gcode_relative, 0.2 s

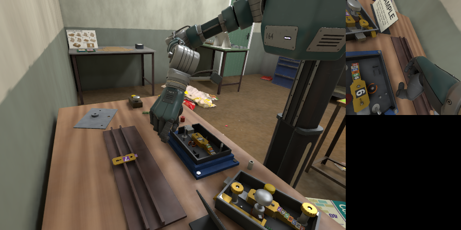R 426 84 63, 1 -9 -100, 54 84 -7, 20, tips 17 23 107, 17 71 108, 6 44 74, -10 41 65, -21 39 59. Base. Camera 508 532 361, -17 -88 -45, -98 17 4

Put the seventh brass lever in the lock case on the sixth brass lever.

G91 G1 X32.3 Y8.6 Z-1.1 A1.2 B0.2 C12.8 S19.7
